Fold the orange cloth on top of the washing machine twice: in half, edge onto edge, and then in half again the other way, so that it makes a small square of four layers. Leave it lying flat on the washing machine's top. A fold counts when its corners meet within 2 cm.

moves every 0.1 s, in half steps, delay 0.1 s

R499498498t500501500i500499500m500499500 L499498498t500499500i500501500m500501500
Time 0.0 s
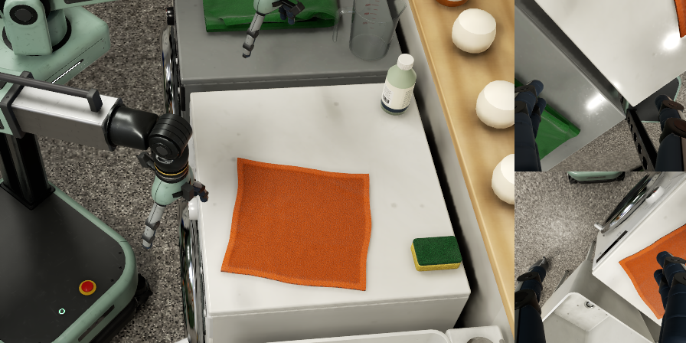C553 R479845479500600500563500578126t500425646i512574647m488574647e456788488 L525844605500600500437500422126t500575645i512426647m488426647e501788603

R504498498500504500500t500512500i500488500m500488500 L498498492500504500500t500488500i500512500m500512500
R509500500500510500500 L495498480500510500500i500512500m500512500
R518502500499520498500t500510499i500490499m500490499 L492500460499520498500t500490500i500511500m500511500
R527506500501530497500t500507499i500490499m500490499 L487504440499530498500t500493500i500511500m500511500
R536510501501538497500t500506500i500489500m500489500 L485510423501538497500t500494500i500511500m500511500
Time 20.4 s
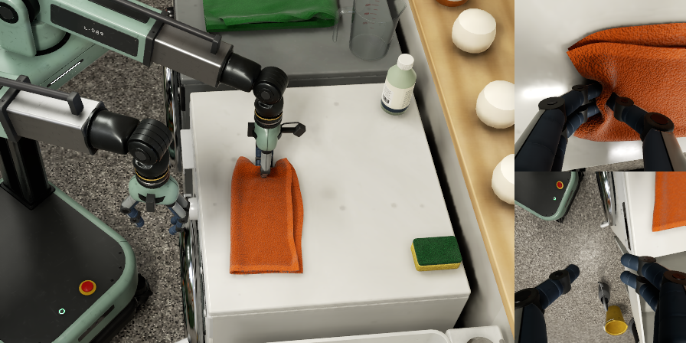C553 R471845476500600500600500492048t500467645i512532646m488532646e448788486 L525888543500599489500489401001t500513646i512496647m488496646e502824558

L499458489m500518490
L500434478
L500414462502500499500
L501400446
L499396434504500500500
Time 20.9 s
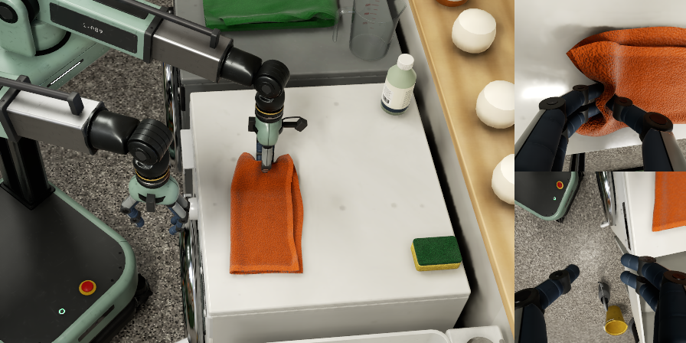C553 R471845476500600500600500492048t500467645i512532646m488532646e448788486 L526879540500599489500489401000t500513646i512497646m488497646e502816556

L500396425
L500406420504500500500
L500422420504500500500
L499444428504500500500
L498466441
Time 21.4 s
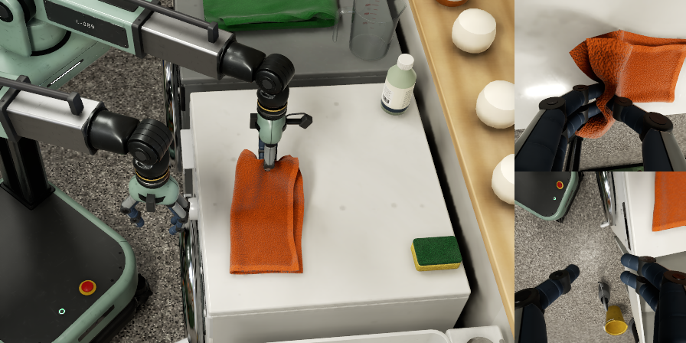C553 R471845476500600500600500492048t500467645i512532646m488532646e448788486 L526859525500600492500492400000t500512646i512497646m488497646e503799541

L498482459
hold
L500496491
hold
hold
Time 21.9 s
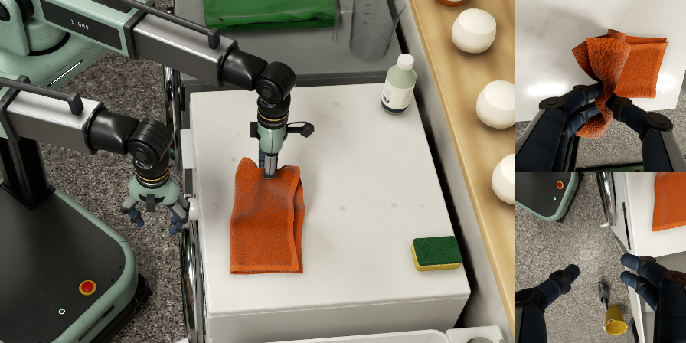C553 R471845476500600500600500492048t500467645i512532646m488532646e448788486 L525855517500600494500494400000t500512646i512497646m488497646e504796533

hold
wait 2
L499510489503500501500
L500524476
L501548455504500500500
L501566442504498500500
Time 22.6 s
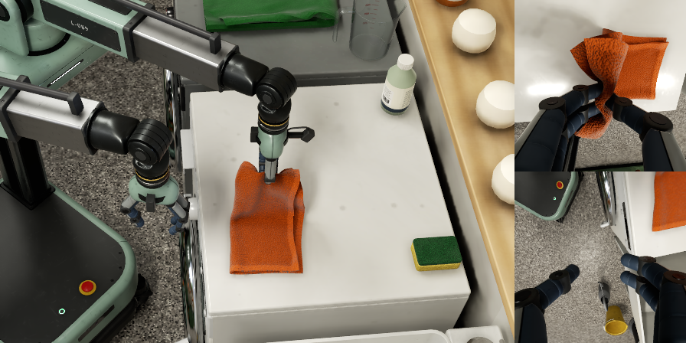C553 R471845476500600500600500492048t500467645i512532646m488532646e448788486 L526857515500600495500495400000t500512646i512497646m488497646e504797532

L501584428506498499500
L502590421506500499500
L501586424506500499500
L499572434
L501556451
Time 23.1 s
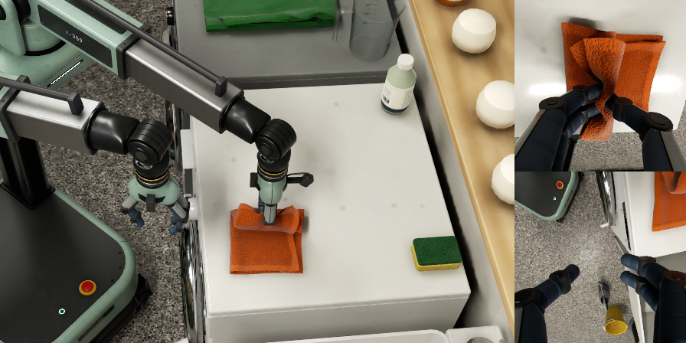C553 R471845476500600500600500492048t500467645i512532646m488532646e448788486 L526874500500600499501499400000t500512646i512497646m488497646e506811517

L499540465
L500524482500500500500
L498510492
hold
hold
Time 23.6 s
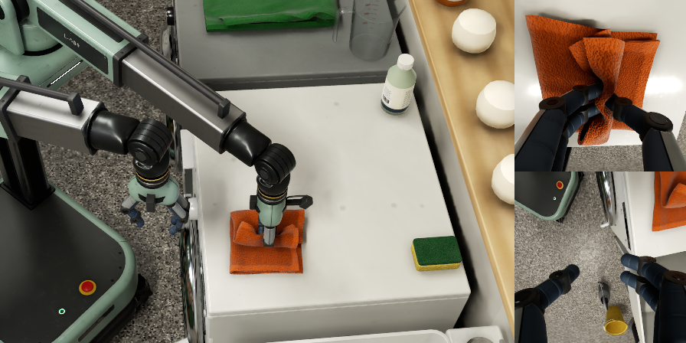C553 R471845476500600500600500492048t500467645i512532646m488532646e448788486 L526881494500600500501500400000t500512646i512497646m488497646e507818510

hold
L499500494t500476487i500518491m500517491
L499500489t500487493i500506496m500505496
L499500485t500509499i500483500m500483500
L501500484t500524500i500468500m500468500
L501500484t500529501i500469501m500469501
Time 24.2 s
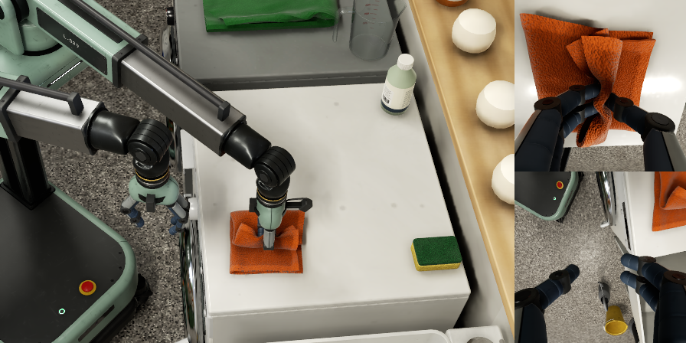C553 R471845476500600500600500492048t500467645i512532646m488532646e448788486 L526882492500600500501500400009t500515644i512489646m488489646e507818509

L501502484t500520500i500478500m500478500
L499502483t500508500i500490500m500490500
L499502483m500497500
L499502483i500499500
L500500482
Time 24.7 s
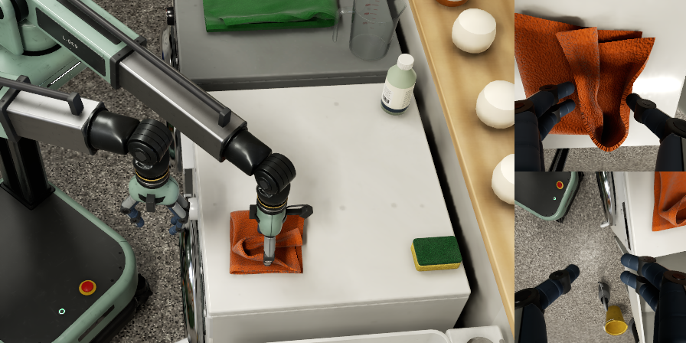C553 R471845476500600500600500492048t500467645i512532646m488532646e448788486 L526882489500600500501500400060t500540645i512462647m488462647e507819505

L500500471
L501496455499500498500
L500486431495500494500
L500468416489500487500
L501434428488500488500
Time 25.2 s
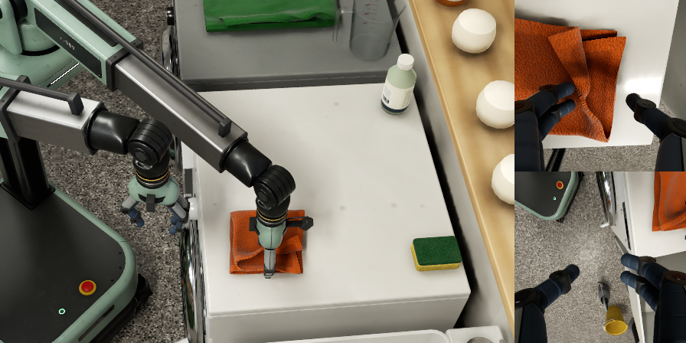C553 R471845476500600500600500492048t500467645i512532646m488532646e448788486 L527882480502600499501499400060t500540646i512462647m488462647e507819499

L503402454491500491500
L507380488
L510374511
L514378529501500502500
L515386537
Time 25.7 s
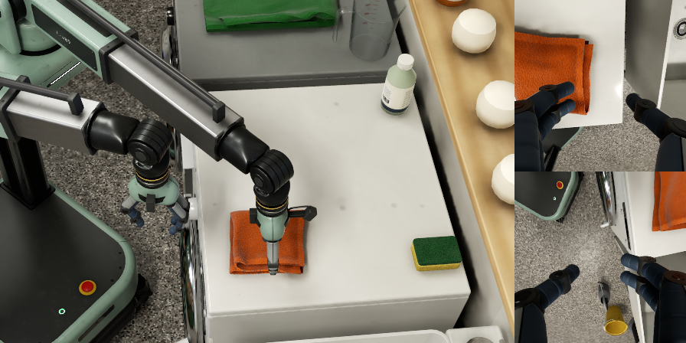C553 R471845476500600500600500492048t500467645i512532646m488532646e448788486 L528861474507600494501494400060t500540646i512462647m488462647e505803494

L517408536
L514434529
L509462518
L504482509502500499500
hold
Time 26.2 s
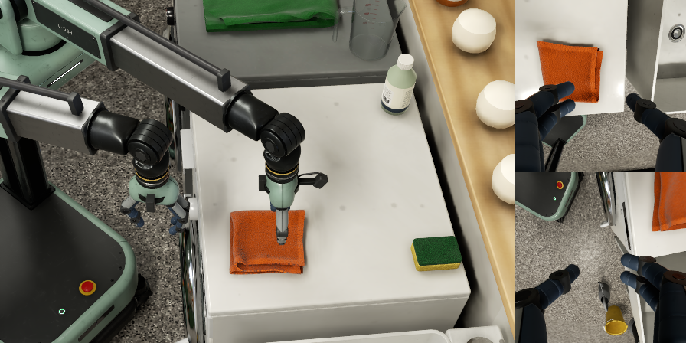C553 R471845476500600500600500492048t500467645i512532646m488532646e448788486 L531845479506600494501494400060t500540646i512462647m488462647e508788499

hold
hold
hold
hold
hold
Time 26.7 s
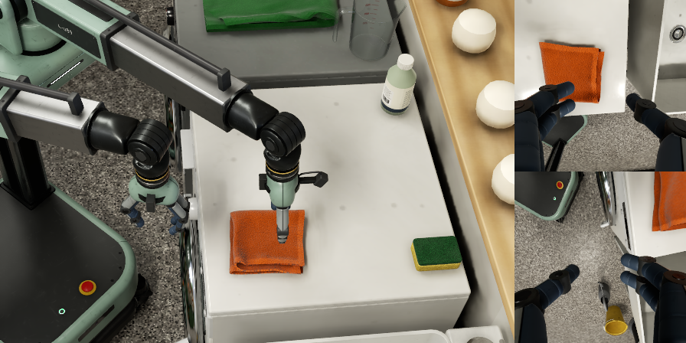C553 R471845476500600500600500492048t500467645i512532646m488532646e448788486 L531845480506600495501495400060t500540646i512462647m488462647e508788499

hold
hold
hold
hold
hold
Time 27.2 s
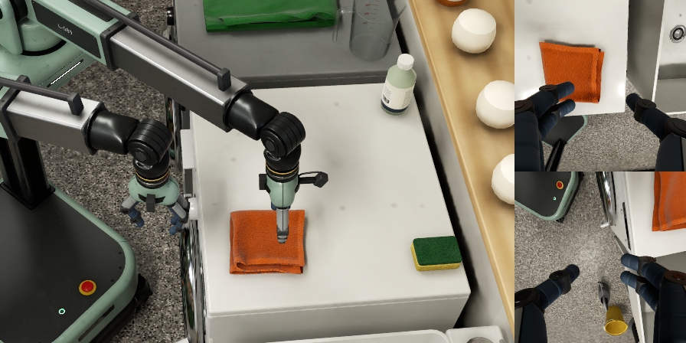C553 R471845476500600500600500492048t500467645i512532646m488532646e448788486 L531845480506600495501495400060t500540646i512462647m488462647e508788499

done
